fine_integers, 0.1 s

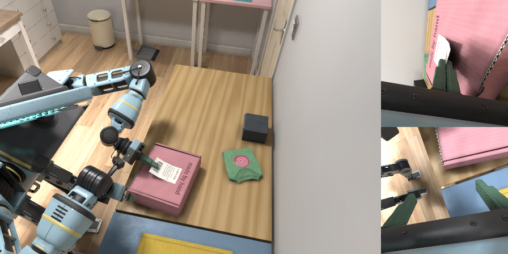R 441 -131 920, 3 38 -92, 99 -13 -2, 110. L 524 45 879, 89 -15 -43, -43 7 -90, 0. Base. Camera 769 -618 1813, -11 69 -71, 98 20 4
44132,-13094,92019,-21326,-18708,-4019,10967,52423,4486,87923,-14178,16770,-10527,30,0,0,0

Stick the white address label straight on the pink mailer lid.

44134,-13097,92021,-21327,-18708,-4020,10967,52309,4479,87442,-14132,16729,-10551,339,9,0,0
